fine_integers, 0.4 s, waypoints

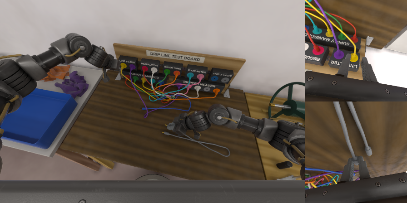R 442 -102 36, 25 51 -82, -90 44 0, 13. L 720 211 218, 58 -12 -80, 21 98 0, 28. Base. Head 0 54. Camera 123 0 723, 58 0 -81, 0 -100 0
44215,-10155,3617,-13651,22024,4301,1349,72015,21102,21837,2652,24940,-815,2783,0,0,0,-12,9476

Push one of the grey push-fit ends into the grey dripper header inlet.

47207,-17159,9617,-10306,23515,3237,0,72064,21140,21872,2633,25043,-849,2783,0,0,0,-15,9475
